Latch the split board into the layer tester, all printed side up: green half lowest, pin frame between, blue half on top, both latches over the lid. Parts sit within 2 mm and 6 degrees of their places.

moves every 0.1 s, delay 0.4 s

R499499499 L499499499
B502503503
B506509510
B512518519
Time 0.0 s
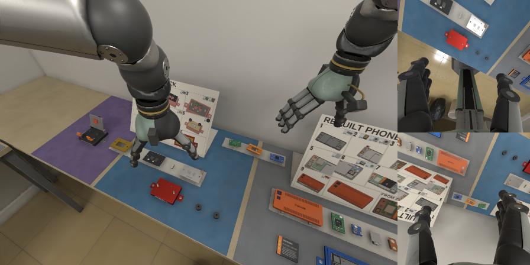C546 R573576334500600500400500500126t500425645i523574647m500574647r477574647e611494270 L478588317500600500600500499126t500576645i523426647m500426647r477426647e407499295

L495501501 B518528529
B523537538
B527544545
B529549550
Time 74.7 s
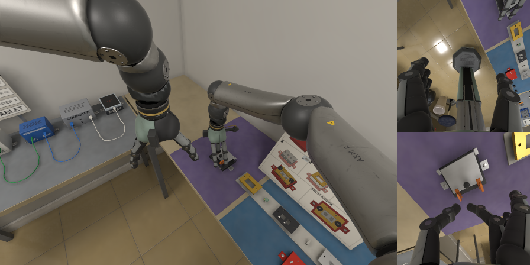C546 R517656376500600500524500403013t500484644i523591638m500514646r477590640e558560319 L478589317500600500600500499126t500576645i523426647m500426647r477426647e407499295

hold
Ri500502498
hold
hold
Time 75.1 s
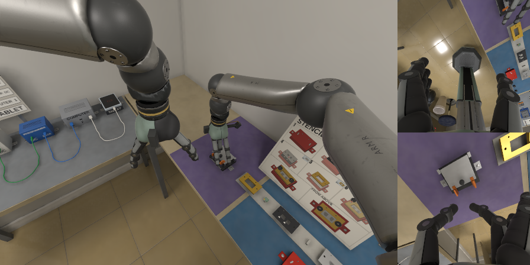C546 R518648373500600500524500403024t500479645i523602630m500520646r477597634e563551320 L478589317500600500600500499126t500576645i523426647m500426647r477426647e408499295

hold
hold
hold
hold
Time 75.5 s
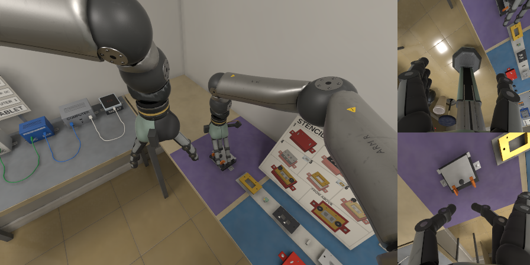C546 R518648373500600500524500403030t500476645i523600631m500523647r477601630e563551320 L478589317500600500600500499126t500576645i523426647m500426647r477426647e408499295

hold
hold
hold
hold
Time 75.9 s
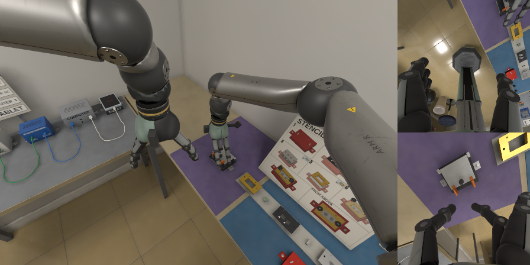C546 R518648373500600500524500403030t500476645i523601631m500523647r477601630e563551320 L478589317500600500600500499126t500576645i523426647m500426647r477426647e408499295

hold
hold
hold
hold
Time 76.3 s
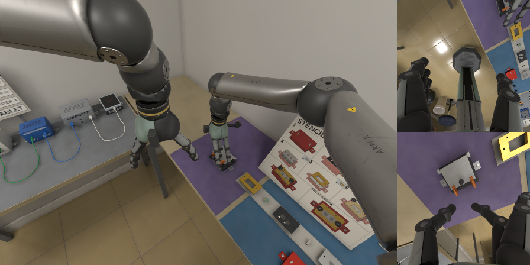C546 R518648373500600500524500403030t500476645i523601631m500523647r477601630e563551320 L478589317500600500600500499126t500576645i523426647m500426647r477426647e408499295

done
